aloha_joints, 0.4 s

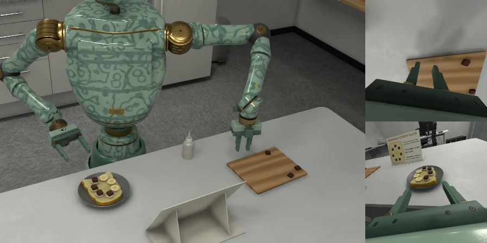R joints -25 43 -27 130 140 13 51, 328 -142 84, 78 55 -31, 58 -82 1, 80. L joints 61 99 -91 116 94 -62 44, 278 497 69, 1 -1 -100, -11 99 -1, 31. Torso joints 312. Base. Camera 1758 69 1176, -83 10 -55, 9 99 6
[1.066, 1.730, -1.593, 2.023, 1.648, -1.086, 0.762, 0.29, -0.435, 0.758, -0.472, 2.261, 2.445, 0.232, 0.889, 0.72, 0.312, 0.000, 0.000, 0.000]

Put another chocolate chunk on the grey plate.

[1.119, 1.792, -1.693, 1.710, 1.888, -0.996, 0.216, 0.29, -0.434, 0.762, -0.473, 2.267, 2.445, 0.240, 0.887, 0.72, 0.311, 0.000, 0.000, 0.000]
